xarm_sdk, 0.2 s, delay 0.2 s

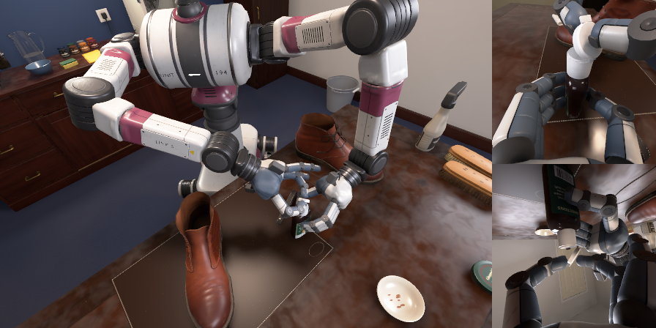R 551 316 148, 13 82 -56, -98 21 7, 11, tips 0 -18 128, 23 86 141, 0 11 130, -23 87 140. L 553 315 64, 56 -71 -42, -79 -62 0, 23, tips 0 23 144, 23 -17 146, 0 -18 146, -23 -17 146. Camera 905 250 631, -69 -13 -71, -9 99 -9
right.set_servo_cartesian([551.1, 315.6, 147.7, 172.8, 55.9, -108.0])
right.set_gripper_position(74)
right.move_thumb(0.0, -18.0, 128.4)
right.move_index(23.0, 86.0, 141.3)
right.move_middle(0.0, 10.6, 130.3)
right.move_ring(-23.0, 86.9, 140.5)
left.set_servo_cartesian([553.2, 315.3, 64.5, -179.9, -65.3, -51.9])
left.set_gripper_position(153)
left.move_thumb(0.0, 22.7, 143.9)
left.move_index(23.0, -17.4, 146.4)
left.move_middle(0.0, -17.7, 146.4)
left.move_ring(-23.0, -17.1, 146.0)

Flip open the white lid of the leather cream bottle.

right.set_servo_cartesian([545.0, 316.6, 148.1, 172.8, 55.8, -107.9])
right.set_gripper_position(79)
right.move_thumb(0.0, -19.0, 128.4)
right.move_index(23.0, 88.8, 140.1)
right.move_middle(0.0, 10.8, 129.7)
right.move_ring(-23.0, 89.2, 138.9)
left.set_servo_cartesian([553.5, 314.9, 62.6, -180.2, -65.2, -51.6])
left.set_gripper_position(54)
left.move_thumb(0.0, -12.2, 126.0)
left.move_index(23.0, 3.0, 137.6)
left.move_middle(0.0, 2.8, 137.6)
left.move_ring(-23.0, 2.4, 137.6)
